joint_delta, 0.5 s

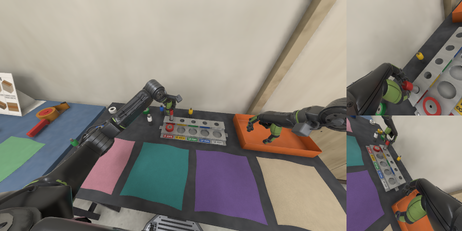R joints 105 79 -100 119 -91 56 -172, 441 -287 1018, 0 0 -100, 84 55 0, 52, tips 15 13 125, 24 80 126, 6 81 126, -10 40 66, -21 39 59. L joints 57 22 -44 87 38 -82 24, 602 103 952, 0 0 -100, -95 30 0, 15, tips 14 -29 124, 24 -62 125, 6 -56 124, -10 -43 56, -22 -42 51. Torso joints 424. Base. Head 9 43. Camera 105 11 1397, 72 11 -69, 15 -99 0

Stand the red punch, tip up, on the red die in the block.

Rt500499500i500500500m500500500r500500500l499500500 L489501497499494512500485t502480494i498514495m500506498r500501500l500500500 B500500500
